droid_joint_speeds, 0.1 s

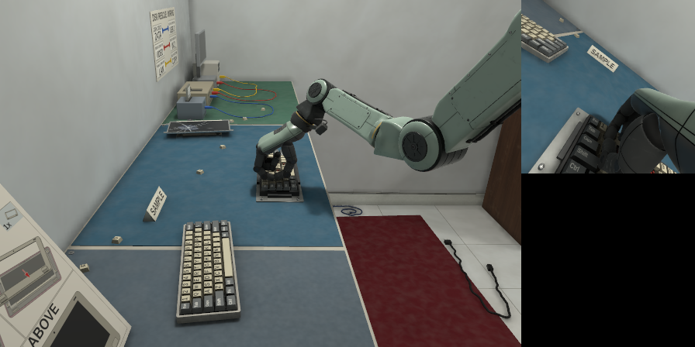R joints 63 29 69 32 -80 -59, 463 -488 29, 0 0 -100, 100 -8 0, 0, tips 22 48 129, 25 63 132, 8 53 89, -13 48 80. Torso joints 705. Base. Camera 548 537 505, -4 -91 -41, -100 5 0

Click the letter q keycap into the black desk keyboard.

[0.00, 0.00, -0.09, 0.01, 0.07, -0.05, 1.00, 0.008, 0.017, -0.008, 0.010, -0.009, -0.008, 0.000, 0.000, -0.032, 0.000, 0.001, -0.034, 0.000, 0.000, 0.000, 0.00]
